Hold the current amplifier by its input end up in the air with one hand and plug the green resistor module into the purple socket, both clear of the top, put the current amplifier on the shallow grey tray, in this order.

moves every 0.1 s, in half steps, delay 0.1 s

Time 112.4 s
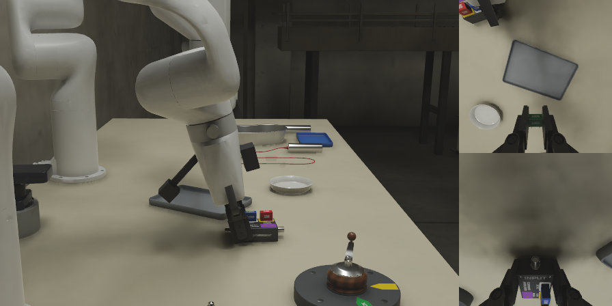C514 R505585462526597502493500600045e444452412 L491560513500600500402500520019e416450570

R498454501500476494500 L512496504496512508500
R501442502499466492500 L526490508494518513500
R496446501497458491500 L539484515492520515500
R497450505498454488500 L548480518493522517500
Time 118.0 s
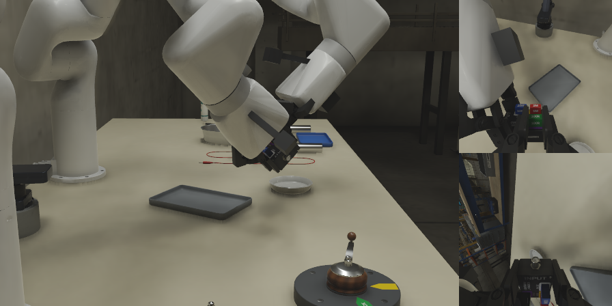C514 R523560486556569547433570476045e446453412 L519551497433570477470503595019e463475525

L504502501509490503500
L503502501502498499500
L501500502497504497500
L499498503499502498500
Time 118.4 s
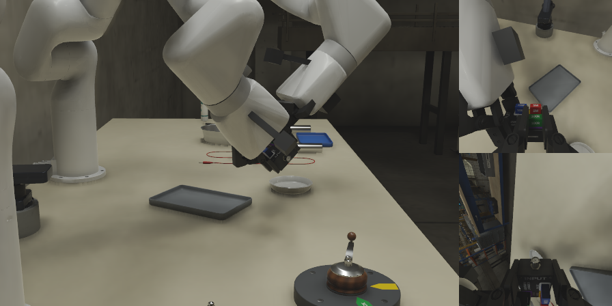C514 R523560486556569547433570476045e446453412 L519552496433570476468501595019e464475524

L497496499
L496496499502498499500
L497496499
hold
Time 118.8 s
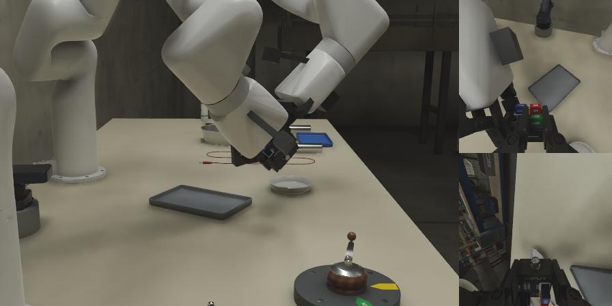C514 R523560486555568548433571477045e446453412 L519551497433571477468501595019e463474525

hold
hold
L499498498500500500510
L499498498500500500508
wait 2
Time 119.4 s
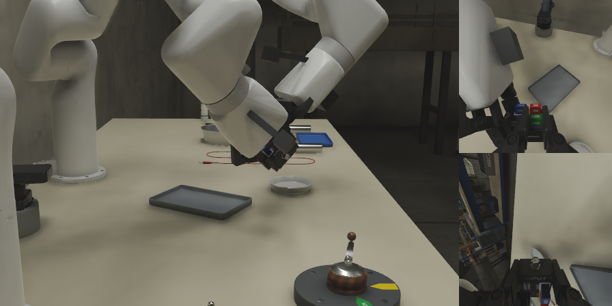C514 R523560486555568548433571477045e446453411 L519551497434571477468501595019e462474525

hold
hold
L501498502
L508480512
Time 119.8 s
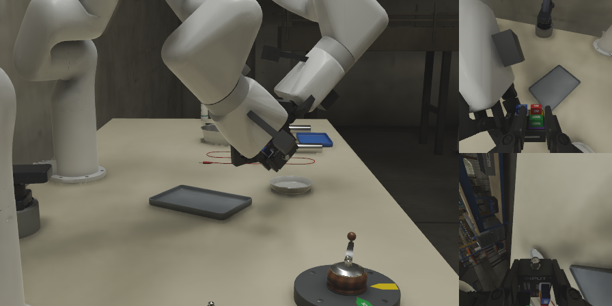C514 R523560486555568548433571476045e446453412 L518551496433571477468501595027e462474525

R498500501498500501500 L517458526500500500519
R487502506496498508500 L527442550
R474506511492496515500 L530442566500500500540
R461510517489494523500 L531450580501500502540
